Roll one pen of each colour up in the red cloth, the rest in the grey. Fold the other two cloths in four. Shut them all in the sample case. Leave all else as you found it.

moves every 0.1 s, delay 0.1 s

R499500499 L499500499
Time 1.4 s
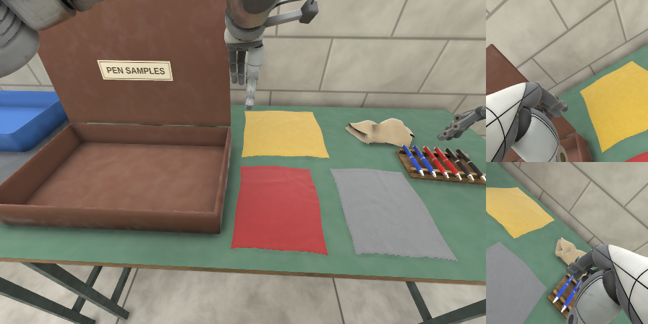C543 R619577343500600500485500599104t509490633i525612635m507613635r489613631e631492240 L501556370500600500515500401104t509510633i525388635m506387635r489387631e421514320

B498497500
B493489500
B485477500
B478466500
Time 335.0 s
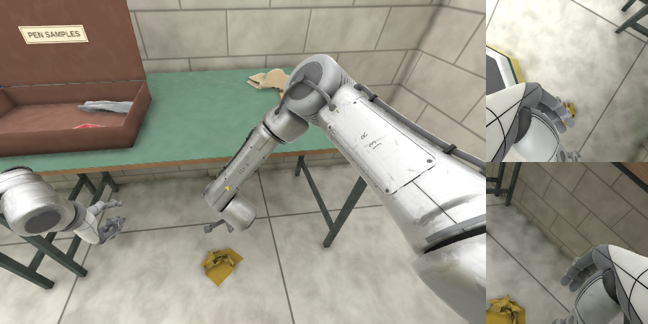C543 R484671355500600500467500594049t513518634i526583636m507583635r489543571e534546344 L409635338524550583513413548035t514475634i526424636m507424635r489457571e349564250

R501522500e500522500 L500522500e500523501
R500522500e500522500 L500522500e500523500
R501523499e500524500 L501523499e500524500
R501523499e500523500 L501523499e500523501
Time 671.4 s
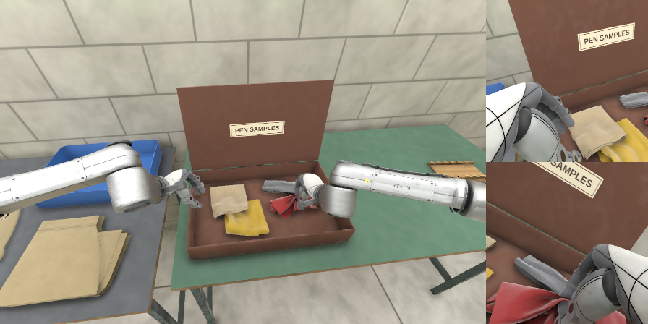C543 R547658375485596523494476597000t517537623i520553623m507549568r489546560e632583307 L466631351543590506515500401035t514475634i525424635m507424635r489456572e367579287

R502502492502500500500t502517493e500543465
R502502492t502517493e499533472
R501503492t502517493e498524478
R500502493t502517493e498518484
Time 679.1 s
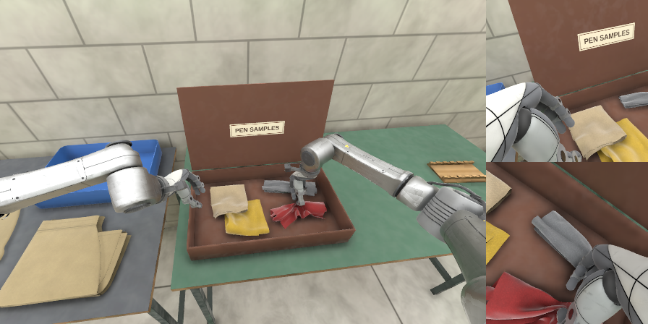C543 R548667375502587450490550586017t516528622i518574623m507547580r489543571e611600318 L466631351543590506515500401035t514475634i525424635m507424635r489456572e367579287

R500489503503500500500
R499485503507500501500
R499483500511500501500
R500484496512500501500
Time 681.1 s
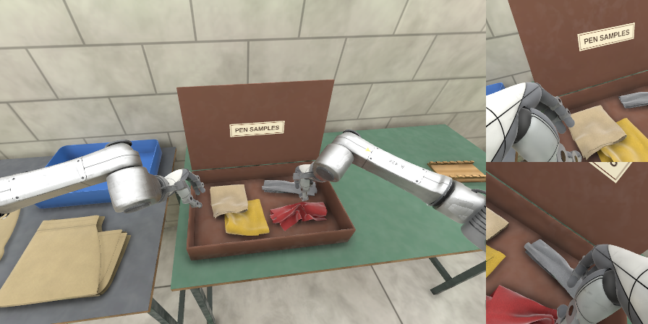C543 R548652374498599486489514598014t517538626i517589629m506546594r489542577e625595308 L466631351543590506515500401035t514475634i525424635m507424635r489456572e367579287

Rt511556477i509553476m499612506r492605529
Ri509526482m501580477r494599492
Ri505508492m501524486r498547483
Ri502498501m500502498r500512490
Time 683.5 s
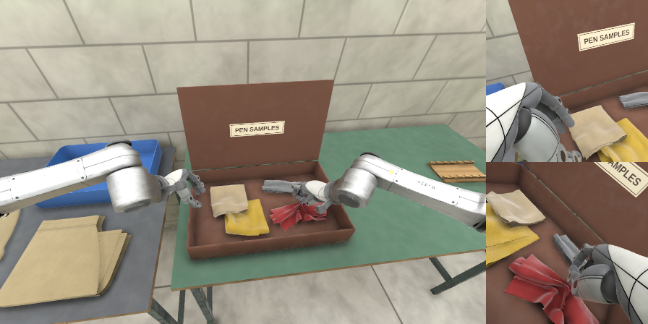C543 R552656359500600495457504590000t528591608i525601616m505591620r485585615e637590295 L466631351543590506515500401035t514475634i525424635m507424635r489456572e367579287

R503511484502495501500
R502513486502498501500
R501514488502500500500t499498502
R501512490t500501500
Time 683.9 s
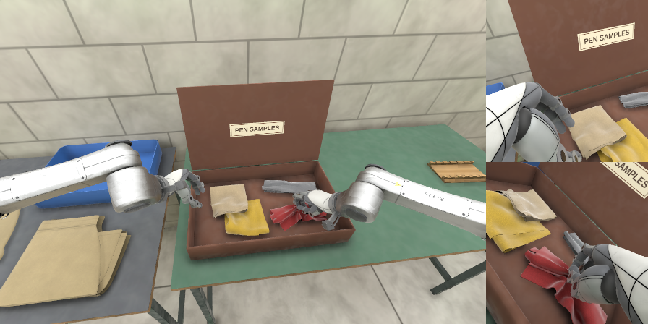C543 R554661353500600498452502588000t527590608i525600615m505591620r485584615e640589290 L466631351543590506515500401035t514475634i525424635m507424635r489456572e367579288

R500510492501500500500t500501499
R500507494t500501500
R500505496501500500500
Rt500500499i500495499
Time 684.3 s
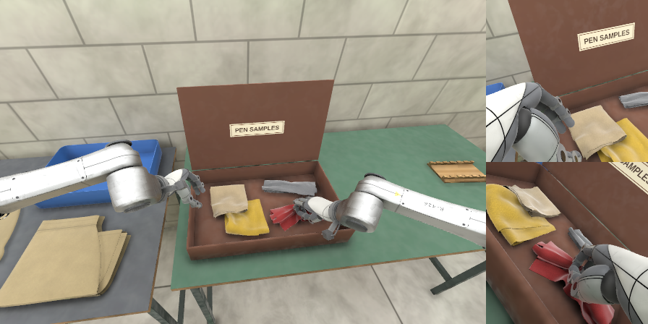C543 R554665350500600500452500588000t527590608i525600615m505591620r485584615e640591288 L466631351543590506515500401035t514475634i525424635m507424635r489456572e367579288

Rt500500499
hold
hold
R501503499499500500500t500500501
R502507500
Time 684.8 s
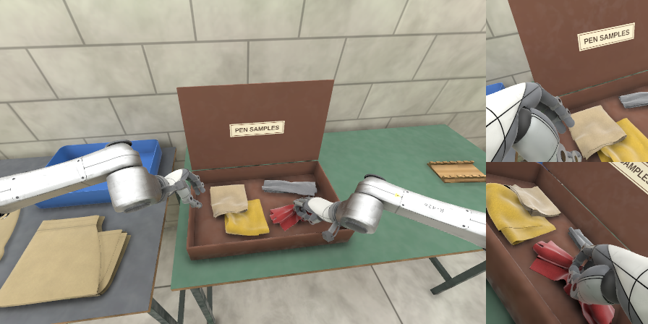C543 R554665350500600500452500588000t527590607i525600615m505591620r485584615e640592287 L466631351543590506515500401035t514475634i525424635m507424635r489456572e367579288

R501510500498500500500t500501500
R500510499498500500500
R500509500498500500500t500501500i500494499
R500508500498500500500t500502500i500493499
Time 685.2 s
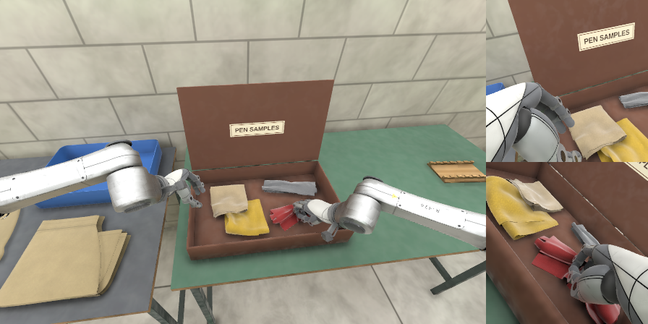C543 R555669350500600497452503588000t527590608i525600615m505591620r485584615e639593288 L466631351543590506515500401035t514475634i525424635m507424635r489456572e367579287

R500507499497500500500t500503500
R500506499497500499500t500503500i500492498
R500504499
Rt500502500i500491498
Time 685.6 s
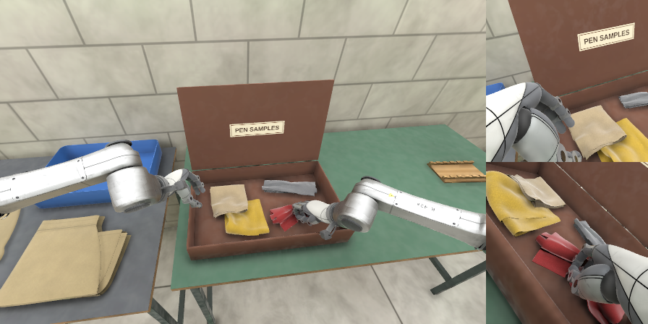C543 R555671350501600494452506588000t528592609i525601615m505591619r485584615e639593289 L466631351543590506515500401035t514475634i525424635m507424635r489456572e367579288

R500504498m501500501
hold
Ri500490498
R500504498t500502500
hold
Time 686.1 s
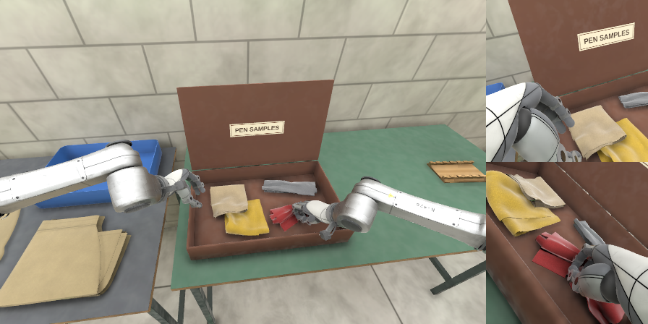C543 R555671350501600495452505588000t528592610i526601616m505591619r485584615e638594289 L466631351543590506515500401035t514475634i525424635m507424635r489456572e367579288

hold
Rm500500502
R500503497
R500502496497500500500
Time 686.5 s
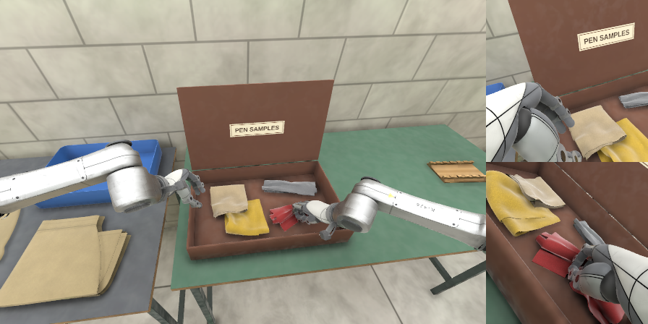C543 R555671350501600495452505588000t528593610i525602616m505590620r485584615e638594289 L466631351543590506515500401035t514475634i525424635m507424635r489456572e367579288

R501502494495500499500e499500501
R501501492493500499500
R501501491492500499500
R501501491492500499500
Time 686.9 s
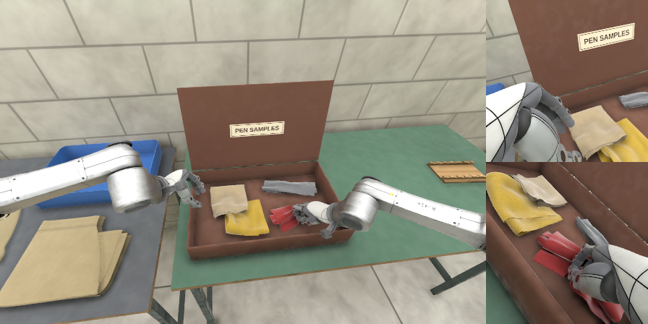C543 R555670348501599489453510588000t528593610i525602616m505591620r485584615e638594289 L466631351543590506515500401035t514475634i525424635m507424635r489456572e367579288

R501501491491499498500
R501501491491499498500
R500500492491500499500m500501500
R500498492493500499500m500500499
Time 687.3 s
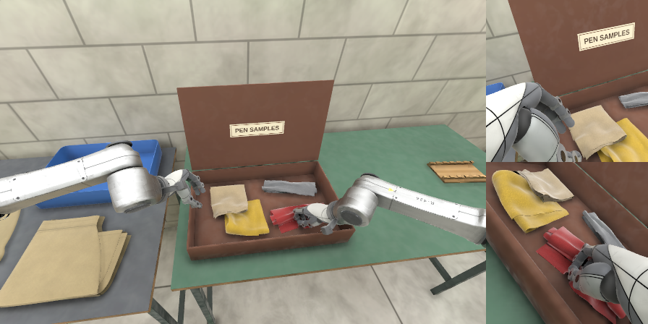C543 R556670344503598478453521586000t528593610i525602616m505591621r485584615e638592291 L466631351543590506515500401035t514475634i525424635m507424635r489456572e367579287

R501498493494500499500
R501499495496500500500
hold
hold
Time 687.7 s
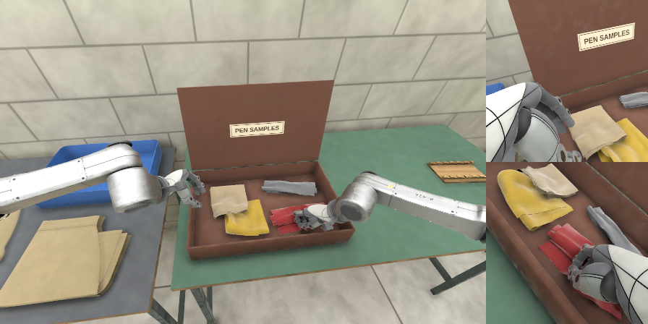C543 R556669342504596471453527584000t528593610i525602616m505591620r485584615e638591293 L466631351543590506515500401035t514475634i525424635m507424635r489456572e367579287

hold
hold
R500501499
R500502499
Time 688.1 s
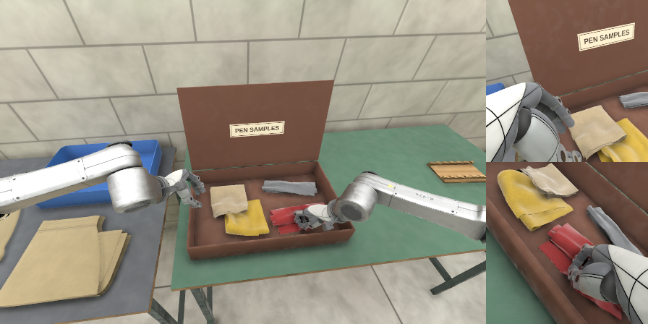C543 R556669342504596471453527584000t528593610i525602616m505591620r485584615e638591293 L466631351543590506515500401035t514475634i525424635m507424635r489456572e367579287

R500502497498500499500
R500500495496500499500
R500499494495500500500
R500498493494500500500
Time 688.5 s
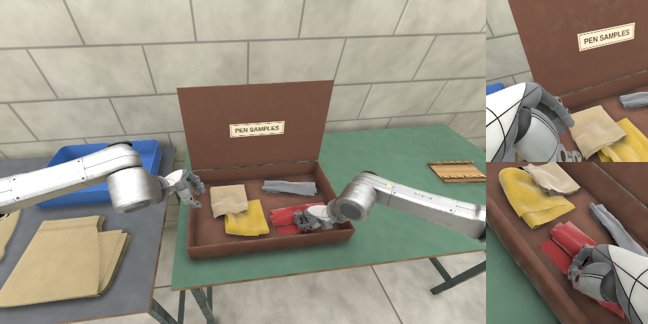C543 R556669341505594468453531583000t528593611i525602616m505591620r485584615e637591293 L466631351543590506515500401035t514475634i525424635m507424635r489456572e367579287

R501498492493500499500
R500498492492500499500
R500499492492500499500
R501499493493500499500
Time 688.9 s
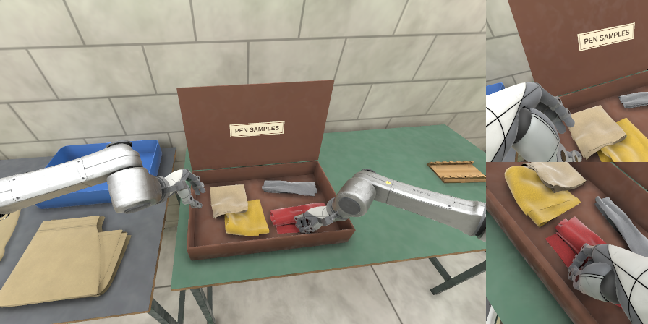C543 R556668337506590458454540579000t528593611i525602616m505591620r485584615e637590295 L466631351543590506515500401035t514475634i525424635m507424635r489456572e367579287

R501499494494500499500
R501499494495500499500
hold
R500501498
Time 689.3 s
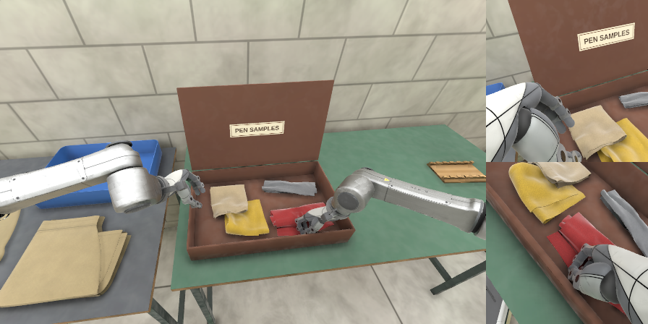C543 R557667335507587451454547576000t528593611i525602616m505591620r485584615e636590296 L466631351543590506515500401035t514475634i525424635m507424635r489456572e367579287

hold
Rm500501500
hold
hold
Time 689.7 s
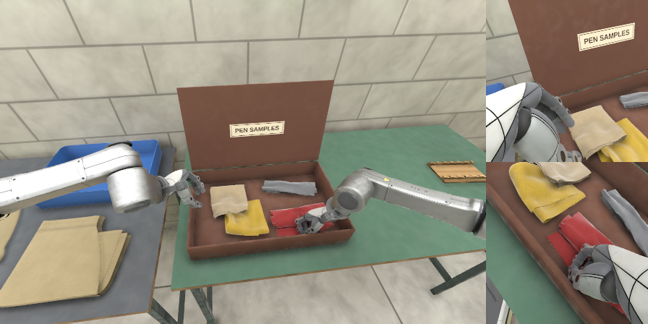C543 R557667335507587451454547576000t528593611i525602616m505591620r485584615e636590296 L466631351543590506515500401035t514475634i525424635m507424635r489456572e367579287

hold
hold
Rt500502500
Rt500502499
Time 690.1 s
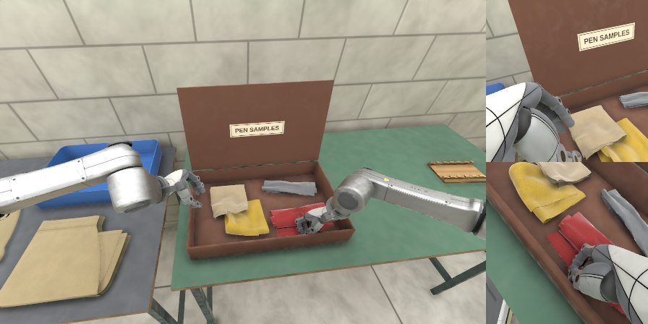C543 R557667335507587451454547576000t528593611i525602616m505591620r485584615e636590296 L466631351543590506515500401035t514475634i525424635m507424635r489456572e367579287

Rt500501500
Rt500501499
hold
hold
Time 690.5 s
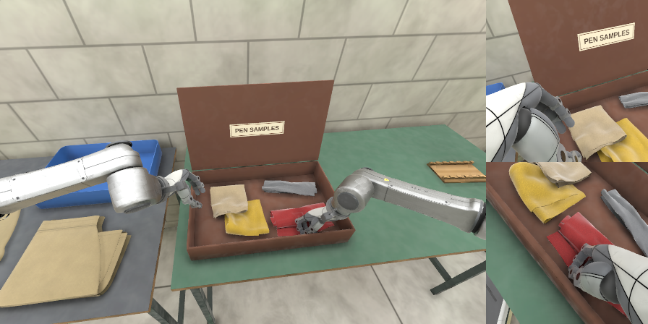C543 R557667335507587451454547576000t528594611i525602616m505591620r485584615e636590296 L466631351543590506515500401035t514475634i525424635m507424635r489456572e367579287

hold
hold
hold
R500497499
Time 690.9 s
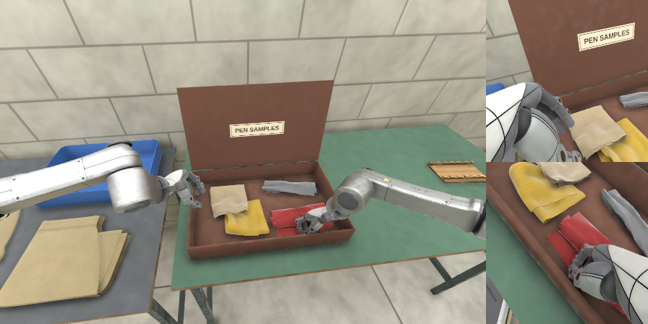C543 R557667335507587451454547576000t528594611i525602616m505591620r485584615e636590296 L466631351543590506515500401035t514475634i525424635m507424635r489456572e367579287

R500493499499500500500
R500489501497503500500
R499486504495506499500
R498486507493507498500
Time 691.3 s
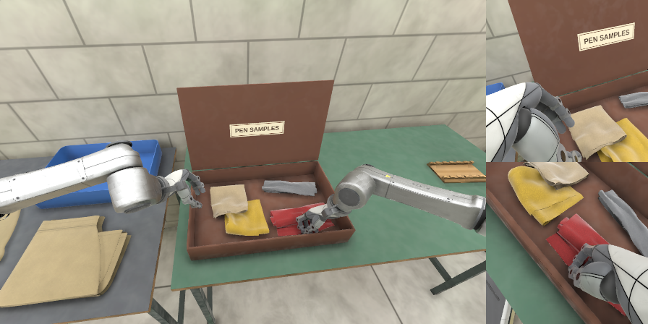C543 R557664335506585448457549576000t528594611i525602616m505591620r485584615e636589297 L466631351543590506515500401035t514475634i525424635m507424635r489456572e367579287

R498488509492508498500t500500499i500490498m500499500
R497491511492508498500
R496492512491508498500t500499499i500491498
R496493512491508497500t500498500
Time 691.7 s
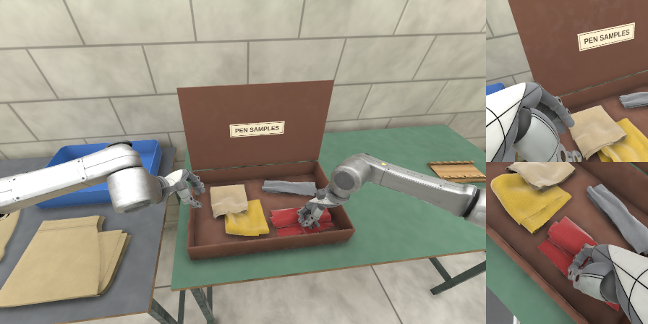C543 R556658339502579438467559574000t528593610i525602616m505591620r485584615e633588302 L466631351543590506515500401035t514475634i525424635m507424635r489456572e367579287

R496494512491508497500t500498499i500492498
R496494512492508497500
R496495513492508497500t500499499i500494499
R496498514493507497500t500500499
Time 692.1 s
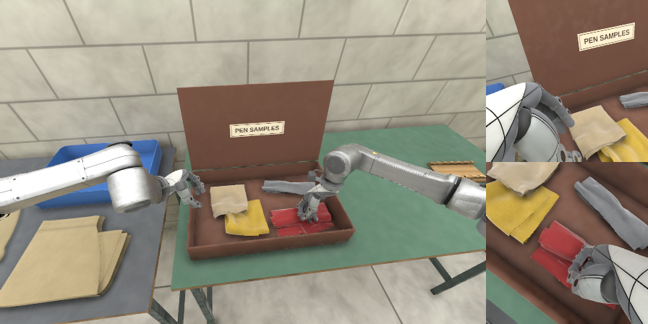C543 R554655344497570428479570569000t527590610i525600615m505590620r485584615e628589308 L466631351543590506515500401035t514475634i525424635m507424635r489456572e367579287

R495502514494506497500t500500499
R496507511496504498500t500500499i500495499
R498511506497502499500
R499508502499501499500t500500499i500496499
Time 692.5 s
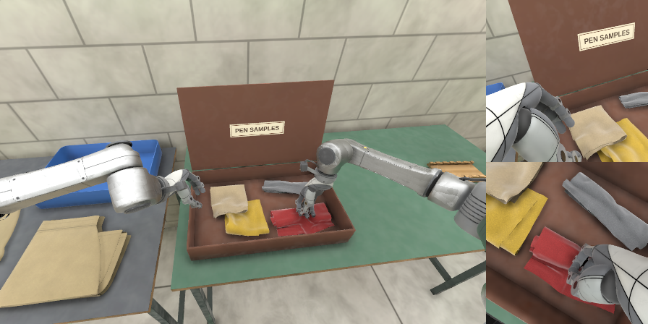C543 R552656349494564423486576564000t527589610i525600615m505590620r485584615e622590314 L466631351543590506515500401035t514475634i525424635m507424635r489456572e368579287

Rt500501499i500495499
Rt500502500i500494499
hold
R500501499t500503500i500493499
R500503498i500492498
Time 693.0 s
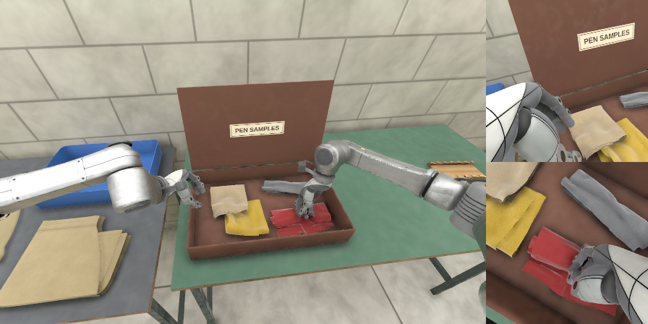C543 R552658350494563423487576563000t527590610i525600615m505590620r485584615e621591314 L466631351543590506515500401035t514475634i525424635m507424635r489456572e367579287

R500505498t501503499
R500506498t500503499
R500505499i500491498
R500504499m500501500
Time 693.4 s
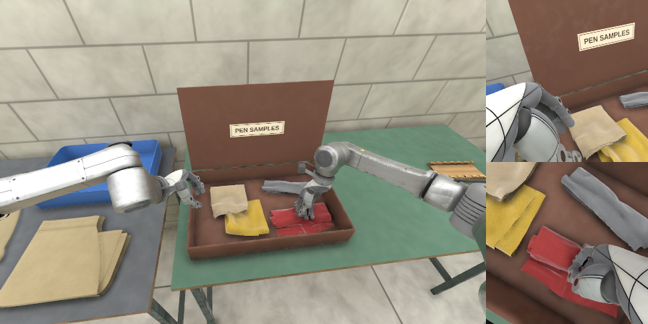C543 R552659349494563423487576563000t527591611i525600615m505590620r485584615e620592314 L466631351543590506515500401035t514475634i525424635m507424635r489456572e367579287

R500504499t500502499
R500504498t500502500i500490498
R500504498m500504501
Ri500487497m500505501
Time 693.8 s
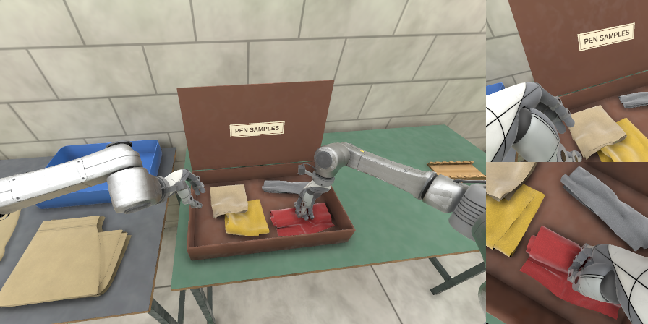C543 R552660350494564423487576564000t527592611i525601615m505587619r485584615e620592314 L466631351543590506515500401035t514475634i525424635m507424635r489456572e367579288

Ri500485497m500506501
Rt500501500i500483496m500507501
Ri501481495
Ri501480494m500508502
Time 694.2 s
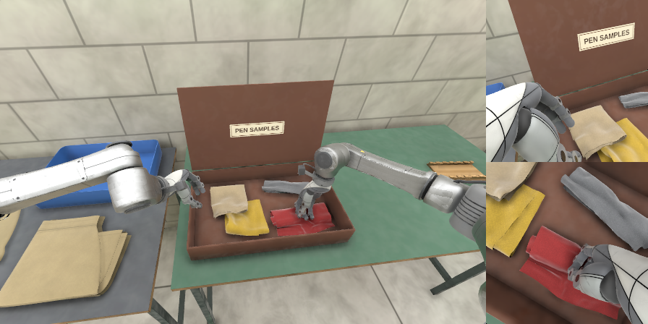C543 R552660350494564424487575565000t527592612i524600616m505588619r485584615e621592314 L466631351543590506515500401035t514475634i525424635m507424635r489456572e367579288

Ri501482495
Ri500487497m500508502
Ri500489497m500508501
Rm500509501
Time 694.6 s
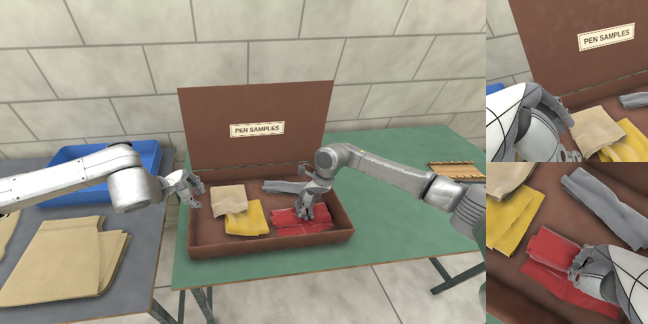C543 R552660350494565424488575565000t527591613i525600616m505589620r485584615e621592314 L466631351543590506515500401035t514475634i525424635m507424635r489456572e367579288

Rt501503498i501489497
R500504500i501489497
R500504501t501503497i501489497
R500504503m499509501
